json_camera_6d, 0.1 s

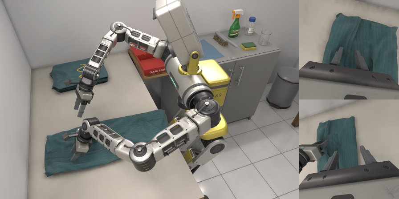R -354 57 1170, -37 87 32, -46 -47 76, 66. L -353 257 1100, -51 71 48, -25 -66 71, 37. Base. Camera 1748, -1 -73 -68
{"right": {"position": [-0.354, 0.057, 1.170], "rotation": [-0.810, -0.132, -0.571, -0.457, -0.468, 0.756], "gripper": 0.066}, "left": {"position": [-0.353, 0.257, 1.100], "rotation": [-0.824, -0.242, -0.512, -0.248, -0.657, 0.712], "gripper": 0.037}, "base": [0.000, 0.000, 0.000]}

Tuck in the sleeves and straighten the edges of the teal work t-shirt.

{"right": {"position": [-0.352, 0.056, 1.170], "rotation": [-0.812, -0.129, -0.570, -0.456, -0.470, 0.756], "gripper": 0.066}, "left": {"position": [-0.353, 0.267, 1.109], "rotation": [-0.824, -0.242, -0.512, -0.248, -0.657, 0.712], "gripper": 0.037}, "base": [0.000, 0.000, 0.000]}
